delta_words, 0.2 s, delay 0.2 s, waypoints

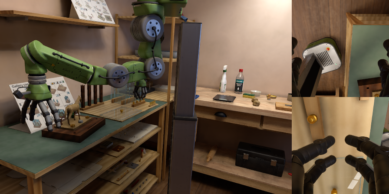R -30 443 1856, 0 100 -2, 87 -1 -50, 14, tips 18 -15 146, 18 15 147, -18 15 146, -18 -15 147. L -379 310 835, 0 100 0, -88 0 48, 126, tips 18 74 147, 18 -74 147, -18 -74 147, -18 74 147. Base. Camera 1356, 1 23 97, 100 -4 0

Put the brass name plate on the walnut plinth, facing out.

R right 77 down 19 away 66 cw 3 tipright 1 open 1t500499500i500502500m500500500r500498500 L right 0 tipaway 0 B500500500
